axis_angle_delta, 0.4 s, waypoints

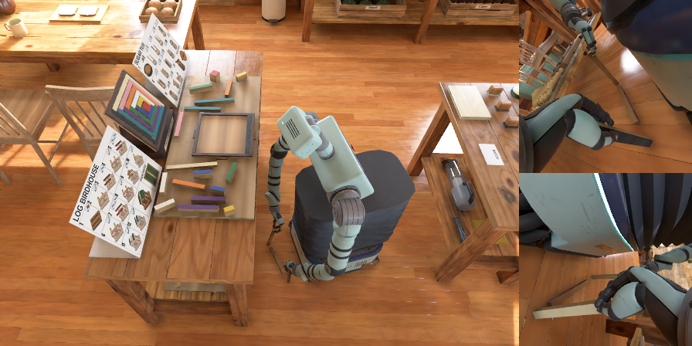R 330 -111 187, 41 24 -88, -46 89 3, 0, tips 8 34 103, 17 32 100, 5 53 106. L 316 142 155, 6 4 -100, -43 91 1, 8, tips 12 -28 104, 18 -49 104, 3 -48 105. Base. Camera 654 821 2048, -15 -58 -80, -97 25 -1

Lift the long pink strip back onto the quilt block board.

right position: 0.0 0.0 0.0; thumb: 0.3 1.8 -0.7; index: -0.1 -0.1 -0.1; middle: -0.1 -1.8 -0.9
left position: -0.1 -0.1 0.0; rotation: 0.04 0.59 0.81 0.1; gripper: 1.1; thumb: 0.0 0.2 0.0; index: 0.0 -0.2 0.0; middle: 0.0 -0.1 0.0
base: 0.0 0.0 0.0
